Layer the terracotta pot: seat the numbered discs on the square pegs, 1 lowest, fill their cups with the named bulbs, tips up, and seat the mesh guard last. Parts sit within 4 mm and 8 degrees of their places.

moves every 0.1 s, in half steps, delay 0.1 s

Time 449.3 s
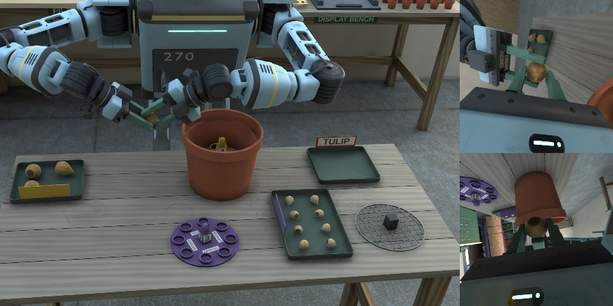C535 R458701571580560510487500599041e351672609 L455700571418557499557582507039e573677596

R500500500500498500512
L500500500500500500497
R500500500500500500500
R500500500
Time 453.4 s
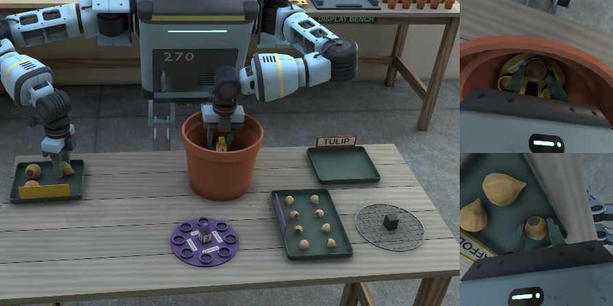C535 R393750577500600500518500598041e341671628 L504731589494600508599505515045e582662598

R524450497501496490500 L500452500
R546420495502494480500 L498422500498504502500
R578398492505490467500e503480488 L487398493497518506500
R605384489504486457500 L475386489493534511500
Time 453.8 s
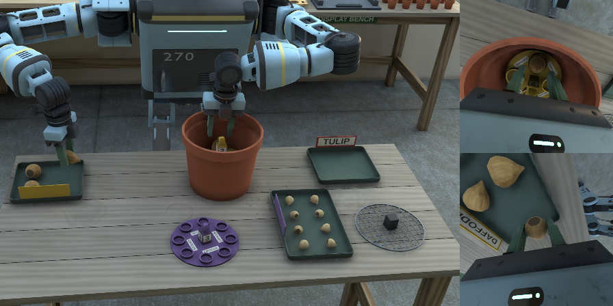C535 R403733577515599502513496599041e340667628 L503714589492599507599507510045e583654599

R619378487503484451500 L458390480488556517500
R624380489502484447500 L443402474482576522500e481472494
R624396489500484448500 L437432471476586525500e477488490
R623416487498484448500 L435462471471588525500
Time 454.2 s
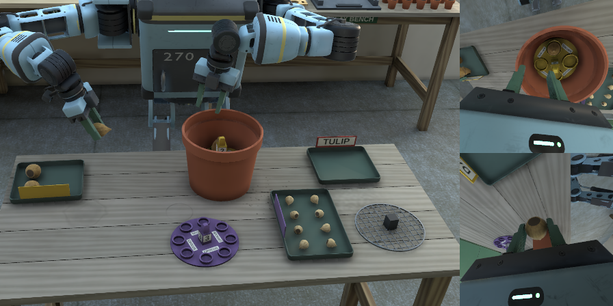C535 R426711574545589506501493600041e343666623 L493695585481598502592518465045e580648599

R623446487496486448500 L434486469466588524500
R615476488495490450500e524522461 L434496469462586522500
R591494490496492458500 L432500469458584521500
R566500493497494470500 L433500471454584521500
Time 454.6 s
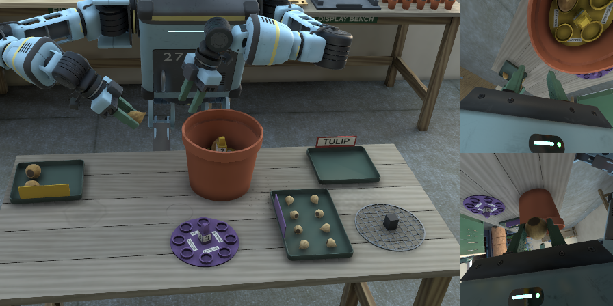C535 R453700572575565510488499599041e349670611 L477692577462592495539511409045e573654595

R536502496498498484500 L441502474450582519500
R514502497499500492500 L451500477446580518500
L466500485443578514500e506526501
L481500492439574513505e519524506
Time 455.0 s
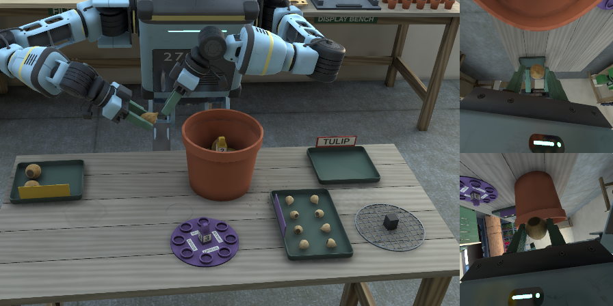C535 R458701571580559511487500599041e351673609 L466692573447584490487480403045e570660593

L494500497435572513500e534528513
L500500500433570511500
L500500500431566509500
L500502500430560507500
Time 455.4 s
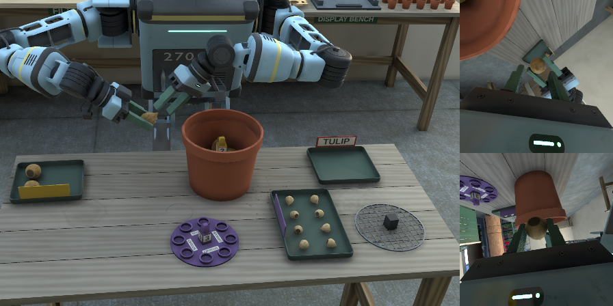C535 R458701571580559511487500599041e351673609 L465692572431570483444433451050e578667596

R500500500 L500500500442546506500
L500500500458534504500
L500500500476518503500
L500500502490506501500
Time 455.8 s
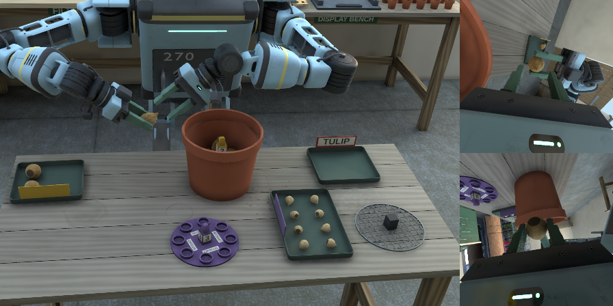C535 R458701571580559511487500599041e351673609 L465692572423561481439421491050e582671599

hold
hold
hold
L498504498
L492508497
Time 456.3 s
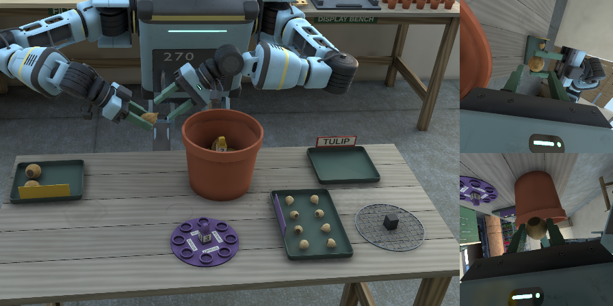C535 R458701571580559511487500599041e351673609 L465692572423561480439421492050e582671599

L479516494500502500500
L469524493
L463530496
L465528496
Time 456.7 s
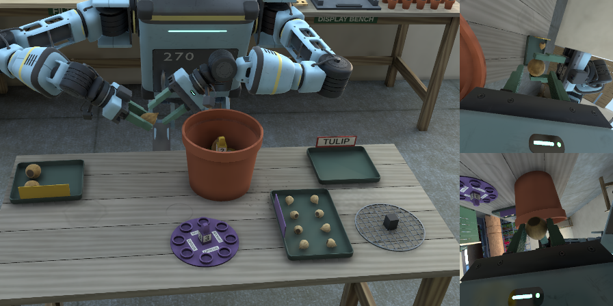C535 R458701571580559511487500599041e351673609 L458697571423561481439421492050e576674597

L475518497
L488510497
hold
L500500500500500500487
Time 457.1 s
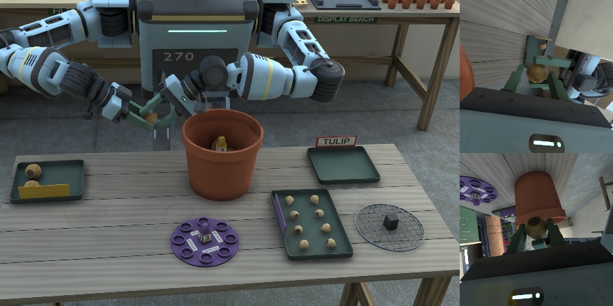C535 R458701571580559511487500599041e351673609 L455700570423561481439421492050e573676596

hold
L500500500
L500502500
R500500500500500500512
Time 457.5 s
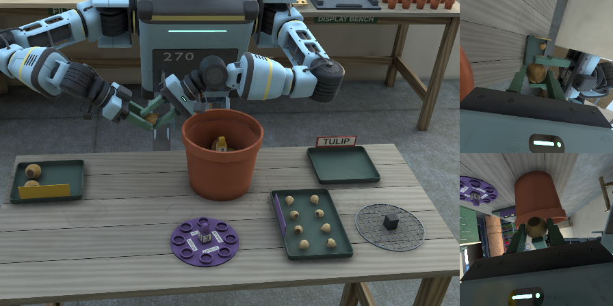C535 R458701571580559511487500599041e351673609 L455700570423561481439421492039e573676596

L500502500500500500497
L500500500
hold
R498498500 L502496500
R490492499 L508488501
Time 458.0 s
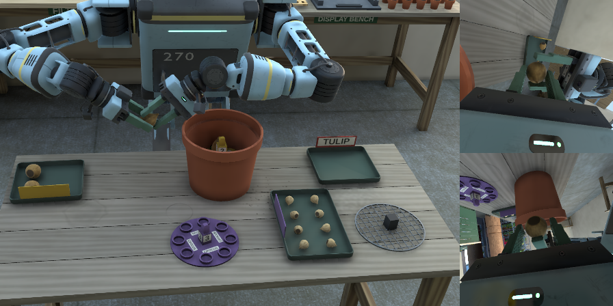C535 R458701571580559511487500599053e351673609 L455700570423561481439421492039e573676596

R475484497 L518480502e519482504
R449480491502502504500 L542474500502500496500
R424478486507506509500 L566474495503500488500
R405484480512514521500 L586484491503500474500
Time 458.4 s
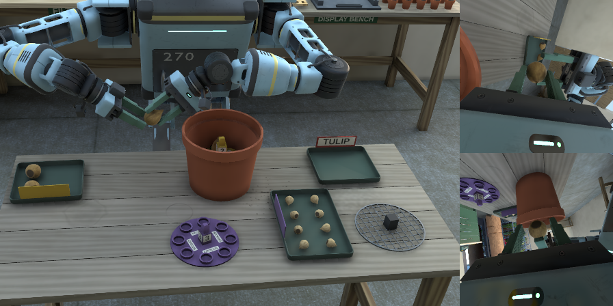C535 R452698570579560511487499599053e348671612 L460696570424562481438422492039e577672597

R393496475520522534500 L599498487505498457500
R385510474525530544500 L605512485508498443500
R382526472527538549500 L605528485511498434500
R380556471524544554500 L605558485511498432500e487452495
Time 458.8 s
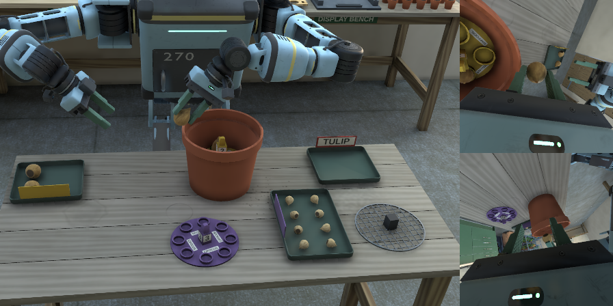C535 R426698565562578508509483598053e344665620 L483696567451585484415449488039e584658599

R378588471520546554500e495494511 L605586483511498432500e479474490
R378610473516548553500 L589602486510498443500e477498488
R380618473512550553500 L565598491507500457500e479514488
R385620474507550550500 L540576494503500474500e485518492
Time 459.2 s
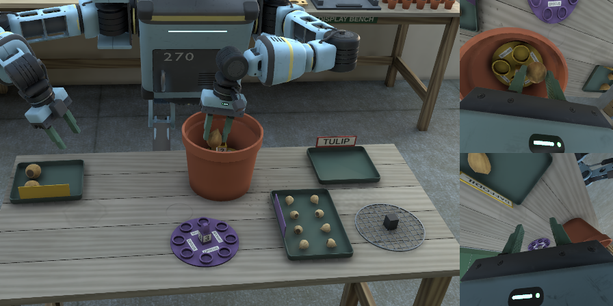C535 R403713559534594504545480587053e343665622 L502711565489599490402487485039e581655598

R395610475501546546500 L518546496501500488500
R424580482498532534500 L506518499
R453552491498520520500 L500508502
R479524496499510510500
